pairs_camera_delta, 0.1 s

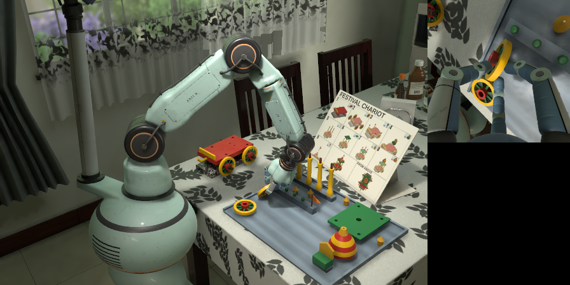R 203 154 1573, -25 56 79, 49 78 -39, 21, tips 0 -21 147, 15 9 146, -15 9 146. Base. Camera 961, -6 -88 -47

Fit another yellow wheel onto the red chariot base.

position x=-1 y=-1 z=+0 rotation rx=+0.0 ry=+0.0 rz=+0.1 grip=-4 thumb thumb_x=+0 thumb_y=+1 thumb_z=+0 index index_x=+2 index_y=+1 index_z=+1 middle middle_x=-2 middle_y=+1 middle_z=+0
